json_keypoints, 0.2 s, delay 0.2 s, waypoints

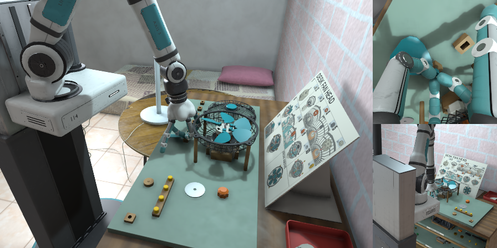R 405 207 36, 17 3 -99, 99 -1 17, 6, tips 0 -10 131, 98 -32 141, 7 9 133, -7 9 132, -110 -36 131. Base. Camera 731 -505 567, -35 78 -52, 91 41 0
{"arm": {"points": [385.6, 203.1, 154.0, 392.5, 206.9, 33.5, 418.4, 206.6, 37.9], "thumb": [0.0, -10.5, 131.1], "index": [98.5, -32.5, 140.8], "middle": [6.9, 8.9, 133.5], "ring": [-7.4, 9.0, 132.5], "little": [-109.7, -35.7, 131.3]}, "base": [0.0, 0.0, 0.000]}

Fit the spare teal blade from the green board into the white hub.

{"arm": {"points": [384.7, 203.5, 156.8, 396.1, 206.9, 37.0, 415.7, 206.5, 40.5], "thumb": [0.0, -6.6, 129.2], "index": [102.8, -34.0, 137.2], "middle": [3.9, 4.9, 129.5], "ring": [-4.4, 5.9, 129.5], "little": [-110.7, -36.0, 130.4]}, "base": [-0.1, 0.0, 0.000]}
